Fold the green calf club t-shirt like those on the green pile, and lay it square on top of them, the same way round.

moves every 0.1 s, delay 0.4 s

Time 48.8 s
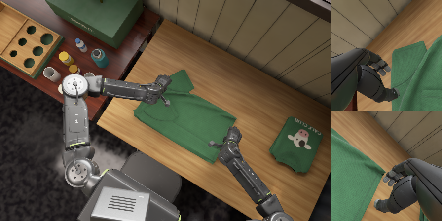C580 R576787273500600501551499586036t513515604i517564605m503565605r490565602l477566592e597720189 L503787332500600500449500414036t513484604i518436605m503435605r489435602l477434592e420720307

R515513530 L529513529
R514513527e492505526 L526514526
R512512522 L521513522
R509510517 L516510517
R506506511 L510507511
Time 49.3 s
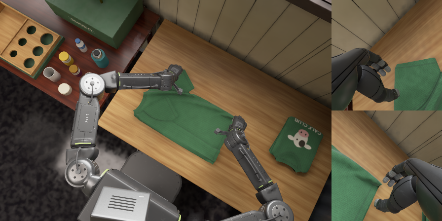C580 R583790288500600500551500586036t513515604i517563605m503564605r490564602l477566592e595722199 L518790346499600499449499414036t513485604i518436605m504436605r489435602l477434592e436722307

R502503506
hold
hold
hold
L499500499
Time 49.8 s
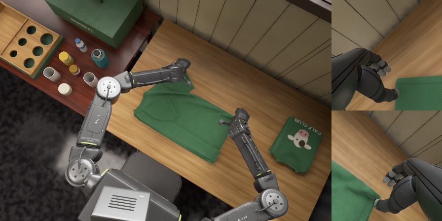C580 R587794295500600500551500586036t513515604i517563605m503564605r490564602l477566592e592723205 L525794354500600500449499414036t513485604i518436605m504436605r489435602l477434592e446726306

hold
L499500499
L499500499
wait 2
R499502499 L500502500
R498505499 L500505500
R497509499 L501509500
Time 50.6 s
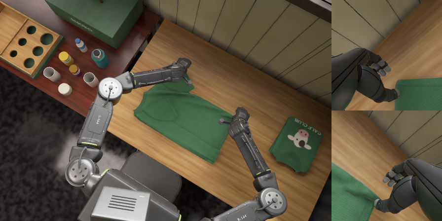C580 R587794295500600500551500586036t513515604i517563605m503564605r490564602l477566592e592724206 L525794354500600500449500414036t513485604i518436605m504436605r489435602l477434592e446726305

R497513498 L502513501
R497517498 L503516501
R497519498 L503519501
R497520499 L502521500
R498521498 L500521500
R498519499 L500519499
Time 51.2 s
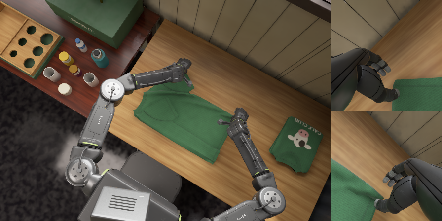C580 R586798295500600500551500586036t513515604i517563605m503564605r490564602l477566592e592726206 L526798354500600500449500414036t513485604i518436605m504436605r489435602l477434592e448729304

R499517499 L499517499
R499513499 L499514499
R499510499 L499510499
L499505499
hold
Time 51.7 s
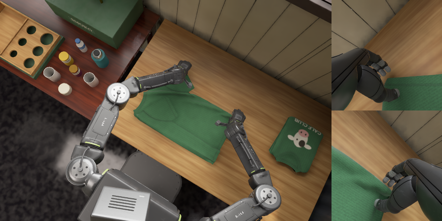C580 R586807295500600500551500586036t513515604i517563605m503564605r490564602l477566592e590731207 L527808355500600500449500414036t513485604i518436605m504436605r489435602l477434592e452734302

hold
Rt500499501
hold
hold
Rt501502500i500499500m500499500r500495500l500495500 L498502499t500496500i500502500m500501500r500505500l500505500
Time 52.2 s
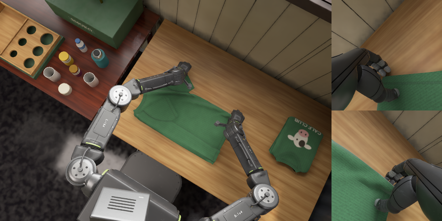C580 R586809295500600500551500586035t512516604i517563605m503564605r490564602l477566592e589732208 L527809355500600500449500414036t513485604i518436605m504436605r489435602l477434592e454736301

R499503498t501509498i500495499m500497499r500494500l500493500 L498502498t501487498i500507499m500504499r500506500l500506500
R499503497t500501500i500499500m500499500r500497500l500497500 L498502498t502475493i500513497m500507498r500506500l500506500
R499502497t501513497i500494499m500497499r500497500l500497500 L498502498t504465486i499519495m500511497r500504500l500504500
R499502498t503525492i500488497m500493498 L498501498t503473488m500510497r500504500l500504500
R498502497t504534486i500482495m500490497 L498500497t501488495m500507499r500505500l500505500e499497501
Ri500485495m500491498r500497500l500497500 L497499497t501496499i500507498r500506500l500506500
R498499497t502515493i499489497m501493499r500495500l500495500 L497500496t500499501i500506499m500502501r500505500l500505500
